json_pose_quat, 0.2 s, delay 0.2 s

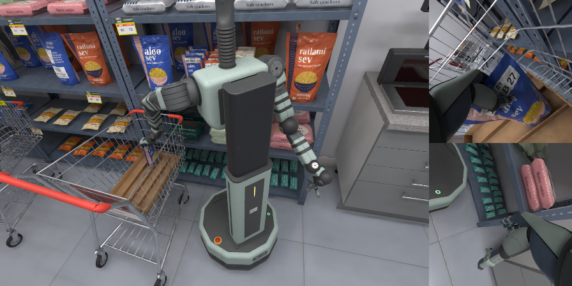R -213 -355 564, -19 -13 -97, 94 -30 -15, 81, tips 13 -10 103, 18 89 104, 3 90 105, -11 90 102. L 532 372 625, 13 7 -99, -70 -70 -14, 4, tips 12 -28 105, 17 -44 106, 3 -45 105, -11 -41 102. Base. Camera -704 392 1631, 69 -28 -67, -44 -90 -8
{"right": {"position": [-0.213, -0.355, 0.564], "rotation": [0.006, -0.798, -0.592, 0.115], "gripper": 0.081, "thumb": [0.013, -0.010, 0.103], "index": [0.018, 0.089, 0.104], "middle": [0.003, 0.090, 0.105], "ring": [-0.011, 0.090, 0.102]}, "left": {"position": [0.532, 0.372, 0.625], "rotation": [0.056, -0.920, 0.385, -0.049], "gripper": 0.004, "thumb": [0.012, -0.028, 0.105], "index": [0.017, -0.044, 0.106], "middle": [0.003, -0.045, 0.105], "ring": [-0.011, -0.041, 0.102]}, "base": [0.000, 0.000, 0.000]}

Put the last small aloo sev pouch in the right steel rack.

{"left": {"position": [0.533, 0.371, 0.624], "gripper": 0.000, "thumb": [0.012, -0.031, 0.104], "index": [0.017, -0.041, 0.105], "ring": [-0.010, -0.039, 0.102]}}
